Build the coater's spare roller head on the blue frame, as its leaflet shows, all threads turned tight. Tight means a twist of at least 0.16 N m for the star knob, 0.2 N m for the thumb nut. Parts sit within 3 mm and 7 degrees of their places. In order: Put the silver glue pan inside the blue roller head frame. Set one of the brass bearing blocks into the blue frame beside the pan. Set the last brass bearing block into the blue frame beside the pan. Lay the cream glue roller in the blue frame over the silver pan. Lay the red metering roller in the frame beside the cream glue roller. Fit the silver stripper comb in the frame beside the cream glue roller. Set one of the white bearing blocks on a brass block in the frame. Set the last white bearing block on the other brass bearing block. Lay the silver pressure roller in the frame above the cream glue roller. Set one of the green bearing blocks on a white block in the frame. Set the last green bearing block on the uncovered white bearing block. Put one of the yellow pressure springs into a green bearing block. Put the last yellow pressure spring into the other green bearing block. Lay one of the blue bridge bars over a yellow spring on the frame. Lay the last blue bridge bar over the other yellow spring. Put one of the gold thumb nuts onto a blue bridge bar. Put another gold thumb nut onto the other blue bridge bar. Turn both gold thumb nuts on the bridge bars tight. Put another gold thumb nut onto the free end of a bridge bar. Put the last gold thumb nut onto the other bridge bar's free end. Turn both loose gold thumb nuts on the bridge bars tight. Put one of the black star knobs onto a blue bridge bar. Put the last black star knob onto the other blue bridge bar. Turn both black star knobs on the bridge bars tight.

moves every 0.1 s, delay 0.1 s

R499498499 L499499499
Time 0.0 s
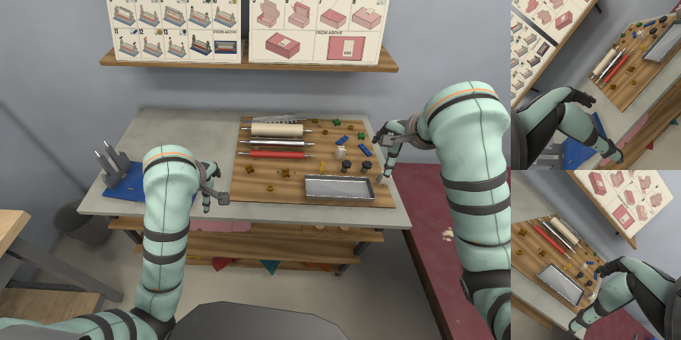C550 R565596339500600500513500599081t513490603i518589604m503590605e592604274 L470616330500600500487500401081t513510603i518411604m503411605e449627263 E507549

R499502500 L498499502
R500507502 L497499507e491499509
R500516506 L494501517e478497518
R500526510 L490503528e465494527
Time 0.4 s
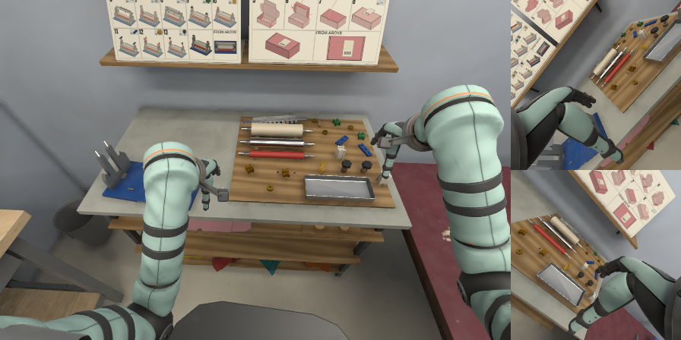C550 R565599340500600500513500599081t513490603i518589604m503590605e591605273 L470616333499600500487500401081t513510603i518411604m503411605e447627265 E507549

R500534514 L487503538e453488535
R501538516 L484504544e454483536
R501533513 L484504544e468483529
R501524508 L486503539
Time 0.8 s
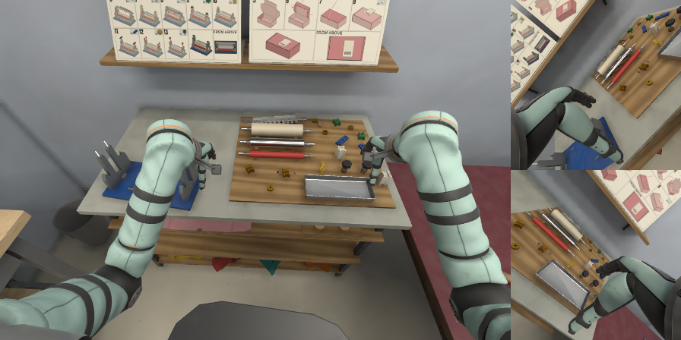C550 R566614346500600499513501599081t513490603i518589604m503590605e589610268 L464619350499600499487499401081t513510603i518411604m503411605e430621278 E507549

R501514504 L490501529
R501505501 L494500518
L497499508
L499499502
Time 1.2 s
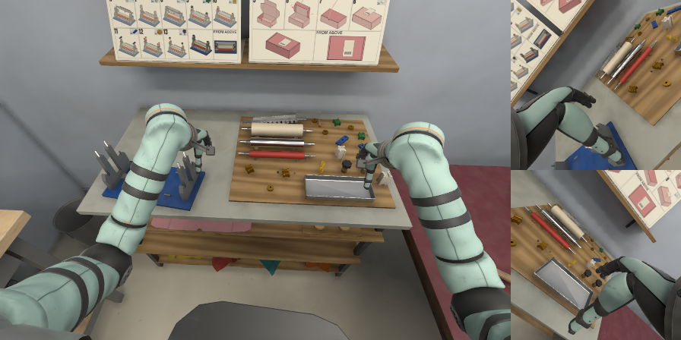C550 R566620349500600500513500599081t513490603i518589604m503590605e589612266 L460620361500600499487499401081t513510603i518411604m503411605e425616286 E507549

L499499500
hold
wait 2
L500498498
R500497498 L500497498
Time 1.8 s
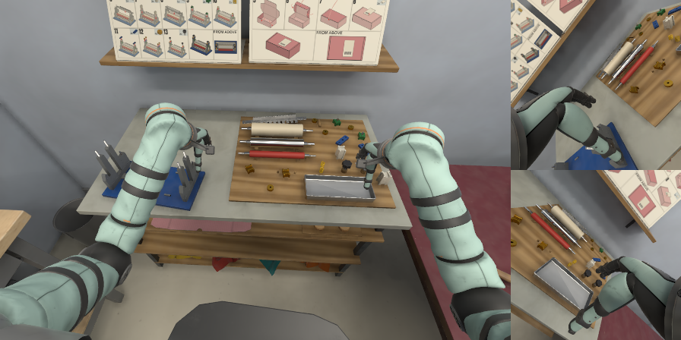C550 R567620349500600500513500599081t513490603i518589604m503590605e589612266 L460620362500600500487500401081t513510603i518411604m503411605e425616287 E507549

hold
L500498498
hold
hold
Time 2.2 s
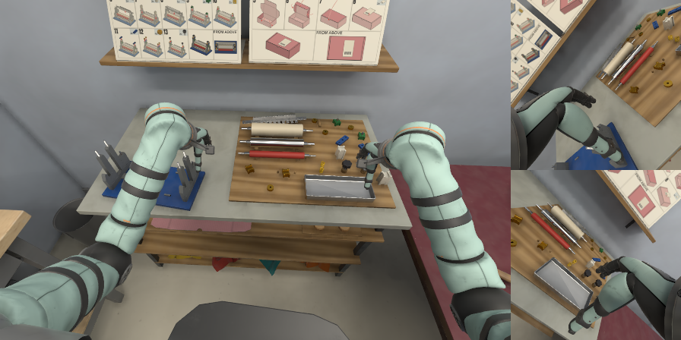C550 R567620348500600500513500599081t513490603i518589604m503590605e589612266 L460620362500600500487500401081t513510603i518411604m503411605e425616287 E507549

R500498498
R500497498 L500498499
Re501504504 Le501504504
Re500508507 Le503509506
Re500511509 Le505512508
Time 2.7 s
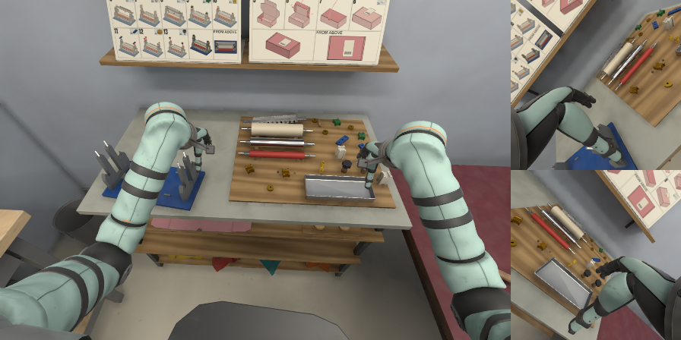C550 R567619348500600500513500599081t513490603i518589604m503590605e589612266 L461619362500600500487500401081t513510603i518411604m503411605e425616287 E507549

R499496500e500511511 L500496499e506513509
Re499513512 Le508514511
Re499514513 Le509516512
Re499514514 Le510516512
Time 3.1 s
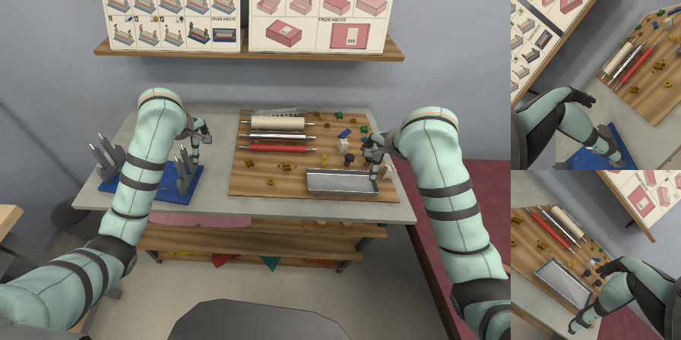C550 R566611347500600500513500599081t513490603i518589604m503590605e589609269 L460611360500600500487500401081t513510603i518411604m503411605e427614289 E507549

Re500513514 L500498499e511515512
R500498499e500512513 Le511514512
Re500511512 L500498499e511513511
Re500509511 Le510511509
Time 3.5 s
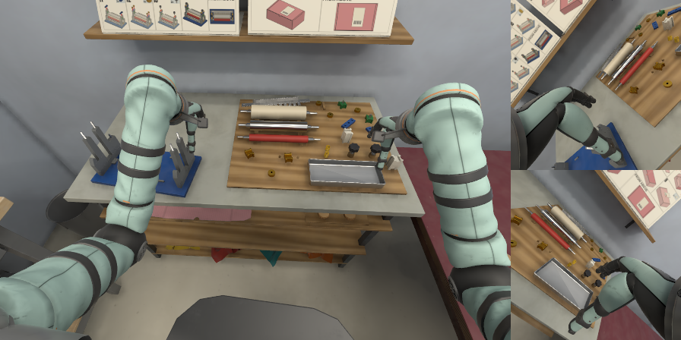C552 R566602344500600500513500599081t513490603i518589604m503590605e589606271 L460602357500600500487500401081t513510603i518411604m503411605e432612292 E507549

Re501506508 L500499499e508508507
R499499499e501504506 Le505506505
hold
R499499498
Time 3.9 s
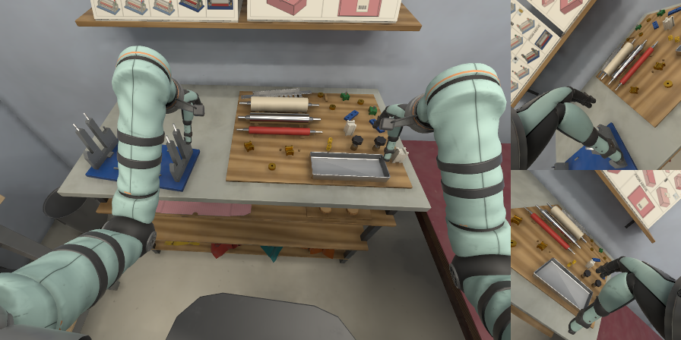C552 R566596342500600500513500599081t513490603i518589604m503590605e589604273 L460596356500600500487500401081t513510603i518411604m503411605e435610293 E507549

hold
hold
hold
hold
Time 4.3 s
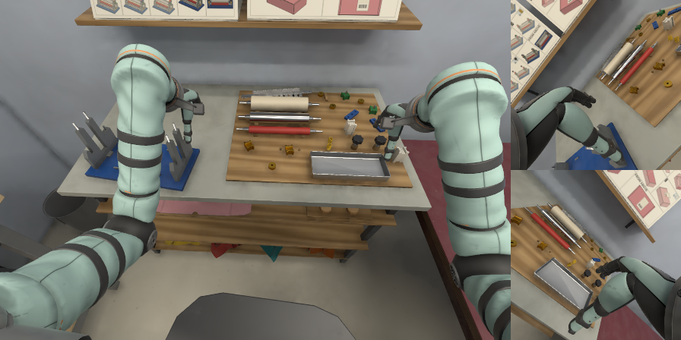C552 R566596342500600500513500599081t513490603i518589604m503590605e589604273 L460596356500600500487500401081t513510603i518411604m503411605e436610293 E507549

Le483497503
L500498499e457488508
L499498499501500499500e442477510
Le440468510
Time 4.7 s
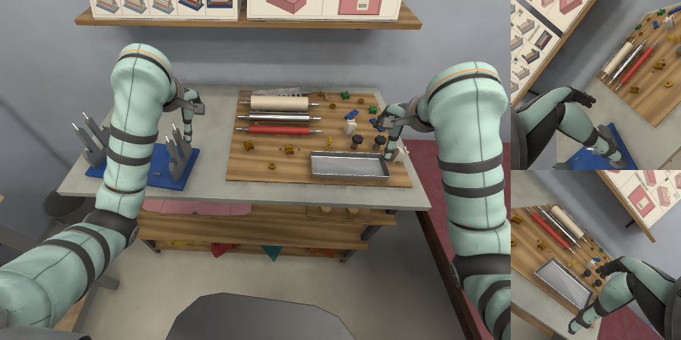C552 R566596342500600500513500599081t513490603i518589604m503590605e589604273 L460596356499600500487500401081t513510603i518411604m503411605e427607295 E507549

L499499498e445461509
Le452455508
L501498498e459451507
Le466449506
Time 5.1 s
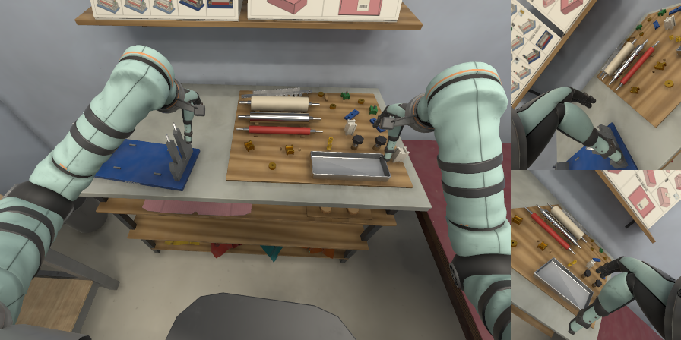C552 R566596342500600500513500599081t513490603i518589604m503590605e589604273 L460596356499600501488501401081t513510603i518411604m503411605e403591299 E507549

Le473448505
Le480448504
Le487449503
L500498499e492451502
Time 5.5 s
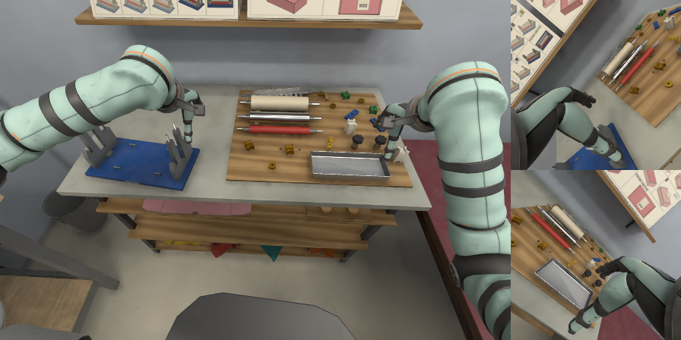C553 R566596342500600500513500599081t513490603i518589604m503590605e589604273 L460596355499600501488501401081t513510603i518411604m503411605e391568301 E507549

Le496453501
L500498498499500500500e500456501
L500498499e503460501
Le506462501
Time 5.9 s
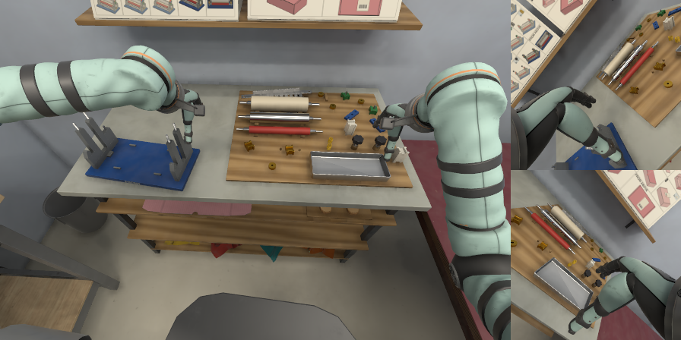C552 R566596342500600500513500599081t513490603i518589604m503590605e589604273 L460596355500600500488500401081t513510603i518411604m503411605e388547301 E507549

Le509463500
hold
hold
hold
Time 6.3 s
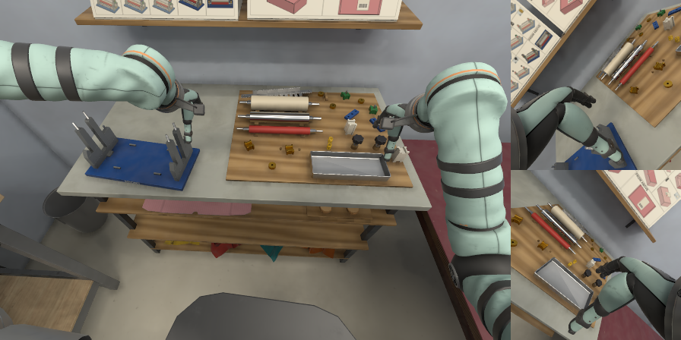C552 R566596342500600500513500599081t513490603i518589604m503590605e589604273 L460596356500600500488500401081t513510603i518411604m503411605e391533301 E507549

hold
hold
Re511493499
R500498499e533477497
Re546463495
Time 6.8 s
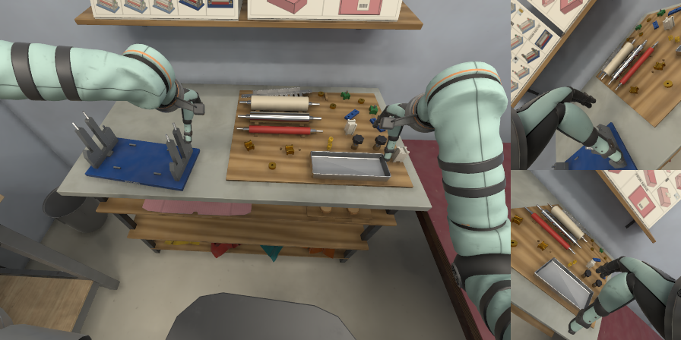C552 R566596342500600500513500599081t513490603i518589604m503590605e591603273 L460596355500600500488500401081t513510603i518411604m503411605e391533301 E507549

Re545456495
Re539452495
Re533450496
Re526448497
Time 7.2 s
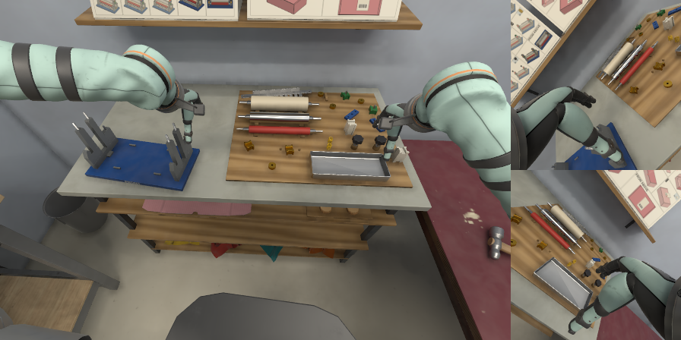C552 R565596342501600500513500599081t513490603i518589604m503590605e609584271 L460596356500600500488500401081t513510603i518411604m503411605e391534301 E507549

Re519449498
Re514449498
Re508454499
Re503457500
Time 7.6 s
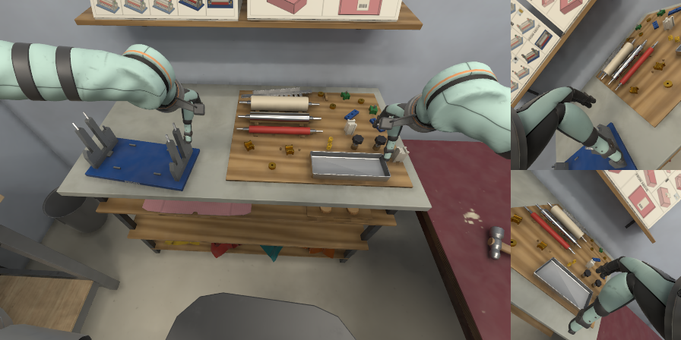C552 R565596342501600500513500599081t513490603i518589604m503590605e619562270 L460596356500600500488500401081t513510603i518411604m503411605e391534301 E507549

Re500458501
R500498499500500500500e497460502
Re495463502 Le501502501
Re493464502 Le501497500
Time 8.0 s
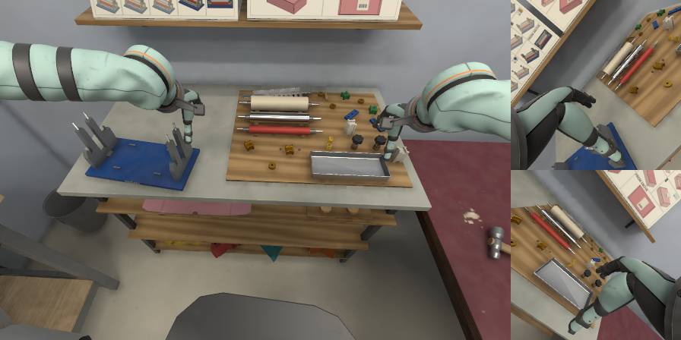C552 R565596342500600500513500599081t513490603i518589604m503590605e619543270 L460596356500600500488500401081t513510603i518411604m503411605e391534301 E507549

R501499498e493475502
hold
hold
hold
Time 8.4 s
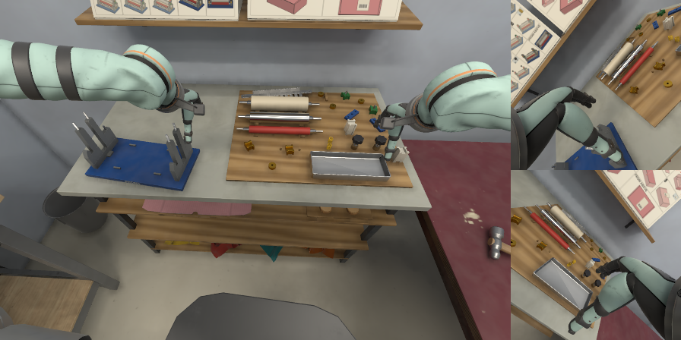C552 R566596342500600500513500599081t513490603i518589604m503590605e617532270 L460596356500600500488500401081t513510603i518411604m503411605e391533301 E507549

E502497
E511479
E527449
E544416
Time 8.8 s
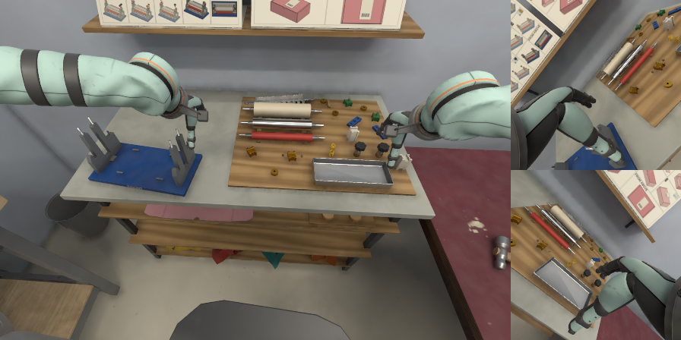C550 R569597340500600500515500599081t513490603i518589604m503590605e618533267 L463597356500600500485500401081t513510603i518411604m503411605e393534303 E509547

E556393
E559387
E552400
E537430
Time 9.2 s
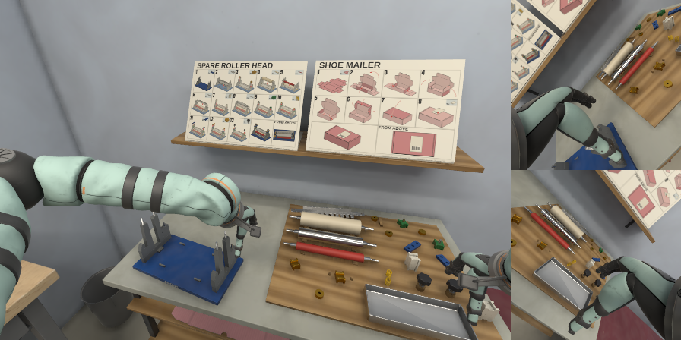C524 R591606317500600500538500593081t513490603i518589604m503590605e623542235 L492606358500600500463500407081t513510603i518411604m503411605e412543323 E522521

hold
hold
hold
hold
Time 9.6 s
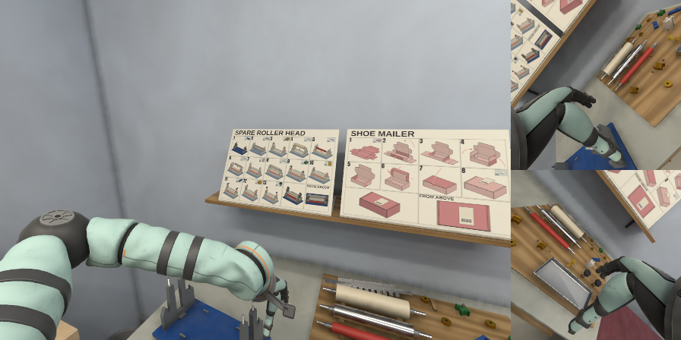C514 R599610308500600500546500589081t513490603i518589604m503590605e622546223 L505610358500600500454500411081t513510603i518411604m503411605e421547331 E528511

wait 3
R499498499 L499498499
hold
Re500502500 Le500503501
R499498499e500504500 L499498499e499504500
Re501506499 Le499505500
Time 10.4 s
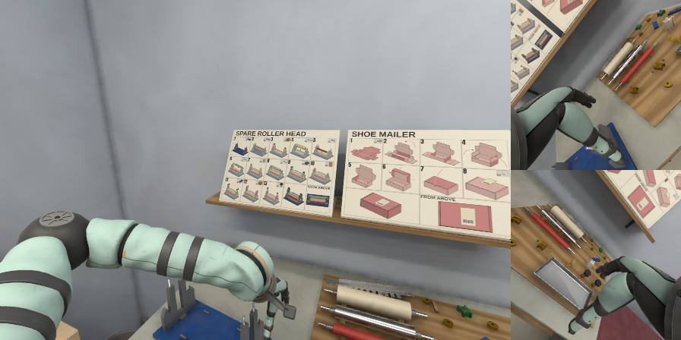C514 R599609307500600500547500589081t513490603i518589604m503590605e622545222 L505609357500600500454500411081t513510603i518411604m503411605e421546330 E528511

R500497499e501507499 L500497499e499506500
Re501507499 Le499506500
Re501509499 Le498509501
Re501509499 Le498510500
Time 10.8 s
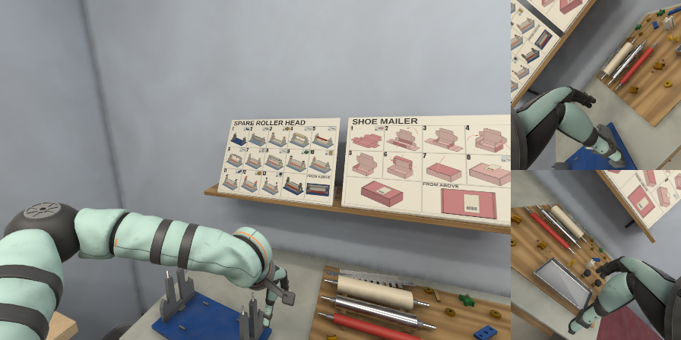C515 R598602305500600500546500589081t513490603i518589604m503590605e621542219 L503602354500600500454500411081t513510603i518411604m503411605e419542328 E528511

R499497499e501511500 L499497499e498511501
Re502513500 Le498512501
Re501511500 Le499510501
Re501513500 Le499512501
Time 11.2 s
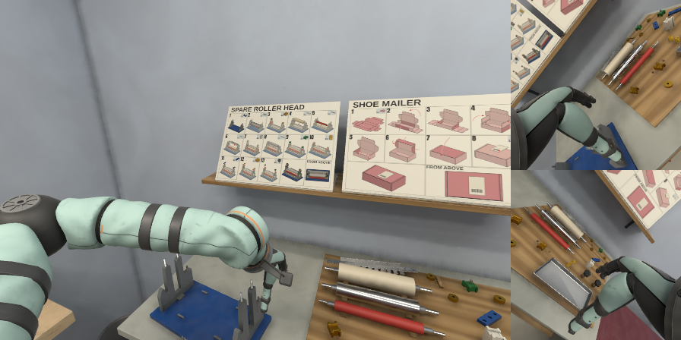C516 R596594301500600500546500589081t513490603i518589604m503590605e620538215 L501594351500600500454500411081t513510603i518411604m503411605e416538324 E528511

Re501515500 Le499514501
Re502516501 Le499516502
Re502515501 Le500515502
Re501515501 Le500514502
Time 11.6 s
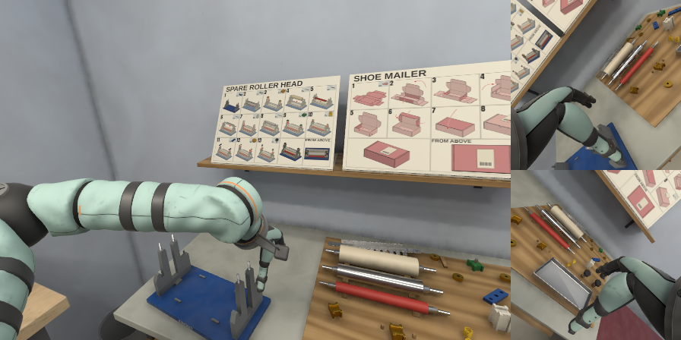C518 R593582296500600500546500589081t513490603i518589604m503590605e618533209 L498583346500600500454500411081t513510603i518411604m503411605e412533319 E528511

Re502517502 Le500516502
Re502519503 Le501518503
Re502519504 Le501519504
Re502519504 Le502519504
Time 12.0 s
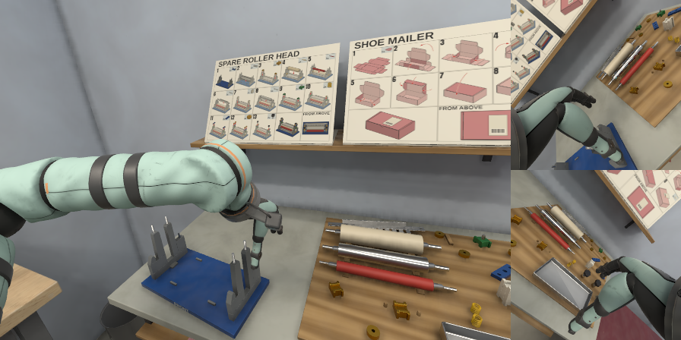C521 R590570290500600500546500589081t513490603i518589604m503590605e616528204 L495570339500600500454500411081t513510603i518411604m503411605e409528313 E528511

R499498499e502519505 Le502519504
Re502518505 Le503518505
R499499499e502516506 L499499498e503515504
Re502513506 Le503513504
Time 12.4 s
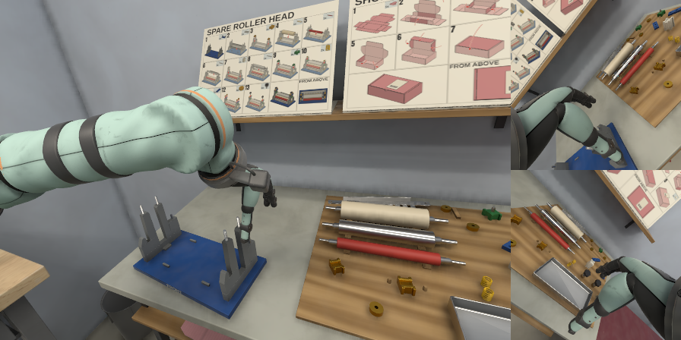C524 R586558284500600500545500589081t513490603i518589604m503590605e613524199 L490558332500600500455500411081t513510603i518411604m503411605e405524307 E528511

Re502512505 Le503512504
Re501510505 L500499499e504510504
R500500499 L500500500e503509504
L500500500e503506503
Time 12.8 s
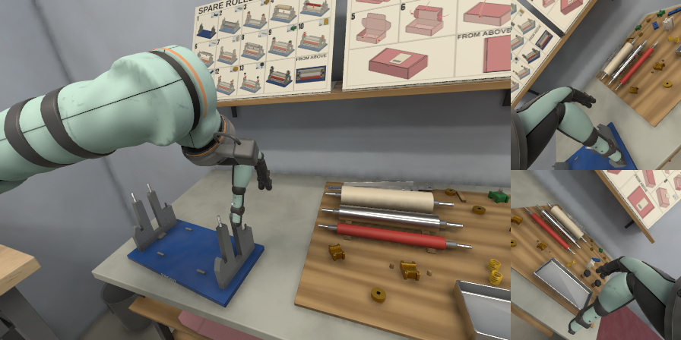C525 R584550280500600500545500589081t513490603i518589604m503590605e612522197 L488550328500600500455500411081t513510603i518411604m503411605e404521304 E528511

R499500499 Le502503502
hold
hold
hold
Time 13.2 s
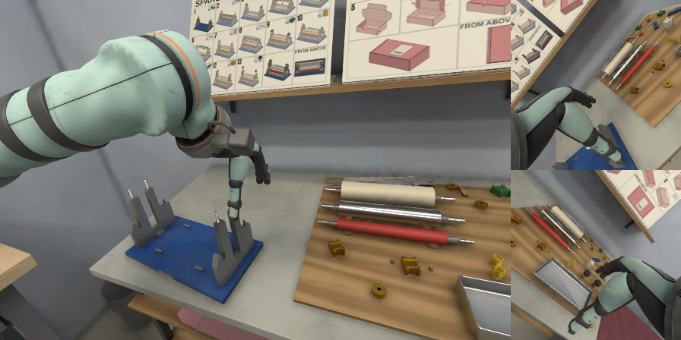C526 R583549279500600500545500589081t513490603i518589604m503590605e612522196 L488549327500600500455500410081t513510603i518411604m503411605e404521303 E528511

hold
E498502
E483515
E455539
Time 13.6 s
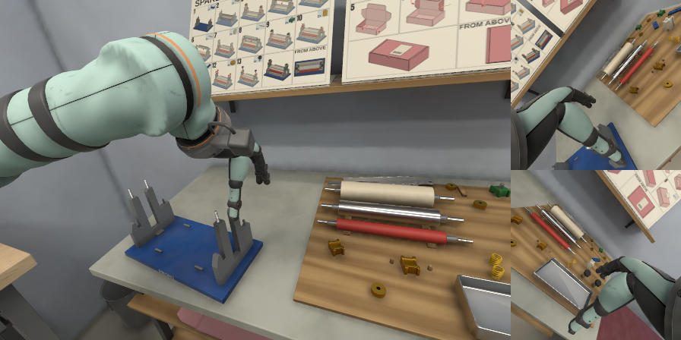C526 R583549280500600500544500590081t513490603i518589604m503590605e612521197 L487549327500600500456500410081t513510603i518411604m503411605e403521303 E527511

E426564
E409579
E412575
E437554
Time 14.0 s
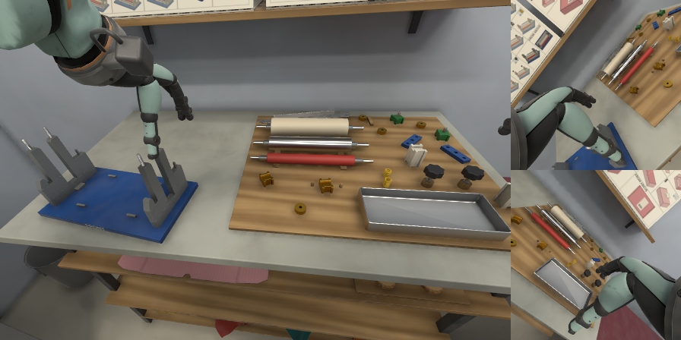C543 R564543305500600500516500599081t513490603i518589604m503590605e616516234 L459543322500600500484500401081t513510603i518411604m503411605e386515274 E510526

hold
hold
hold
hold
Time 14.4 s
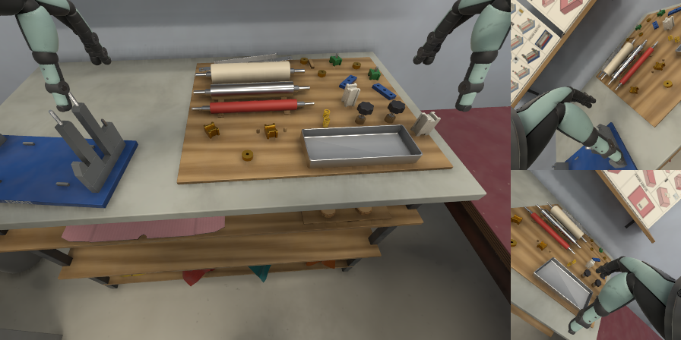C552 R551541316500600500500500600081t513490603i518589604m503590605e614513254 L445541316500600500500500400081t513510603i518411604m503411605e380513257 E500534

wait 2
R500497500 L500498499
R498496502502499501500
R494498508505497501500 L500507499
R490502516509494502500 L500518499
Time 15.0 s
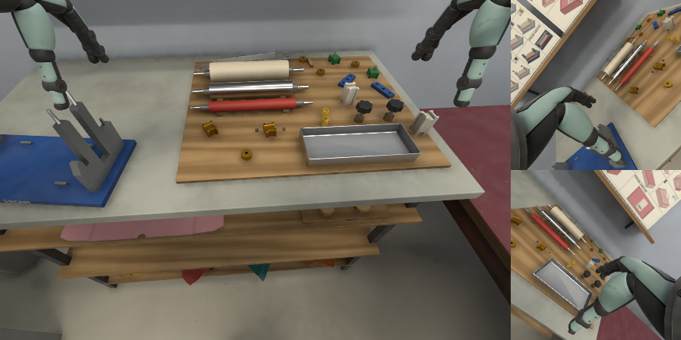C552 R551540317500600501499499600081t513490603i518589604m503590605e614513255 L444540316500600500500500400081t513510603i518411604m503411605e380513257 E500534

R483507527515491503500 L500522499
R477510536520488504500 L500520499
R473512542524486505500 L500512499
R472513545525485505500 L500504499
